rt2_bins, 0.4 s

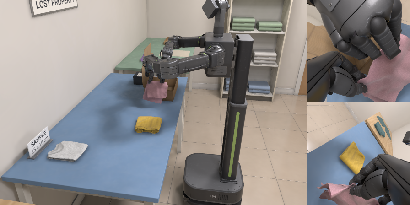R 395 66 196, 19 0 -98, 0 100 0, 0, tips 12 29 106, 21 39 104, 4 40 106, -8 36 47, -18 35 43. L 479 66 190, 19 0 -98, 0 100 0, 0, tips 11 -29 106, 21 -40 105, 5 -42 107, -9 -36 47, -18 -35 43. Base. Camera 154 1710 821, 16 -89 -42, -98 -17 -1

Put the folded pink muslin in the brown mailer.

0 125 100 119 128 133 127 254 128 128 128 128 128 128 128 128 128 128 128 128 128 128 128 125 100 116 128 134 128 255 128 128 128 128 128 128 128 128 128 128 128 128 128 128 128 128 128 128
